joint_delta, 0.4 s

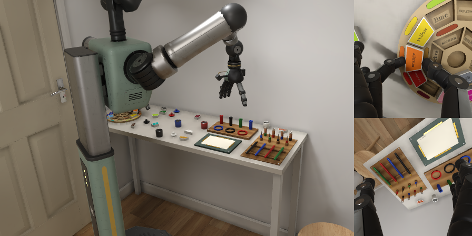R joints 125 28 -124 106 -66 25 74, 522 -155 274, 0 0 -100, 0 100 0, 126, tips 0 -75 145, 23 74 147, 0 74 147, -23 74 147. L joints 68 93 -97 88 -65 14 51, 308 592 46, -5 -22 -97, -83 55 -8, 25, tips 0 23 145, 23 -82 143, 0 -19 147, -23 -83 143. Torso joints 761. Base. Camera -399 -1347 797, 43 82 -38, 88 -48 -6

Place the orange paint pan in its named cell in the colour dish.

Ri500500500m500500500r500500500 L487501486474543552475485t500495499i500500501m500508498r500501500 B500500500
